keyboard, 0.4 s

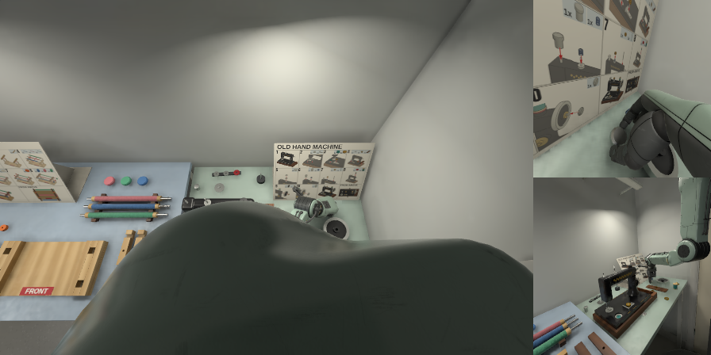R 250 959 327, 0 100 0, 94 0 35, 22, tips 20 28 148, 20 85 150, 8 55 76, -14 52 68. Base. Camera 982, 0 89 47, 100 0 0

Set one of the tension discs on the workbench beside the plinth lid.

> a4 r34 w1 q1 z9 thumb 0 -6 0 index 0 7 0 middle 0 -2 10 ring 0 -4 9
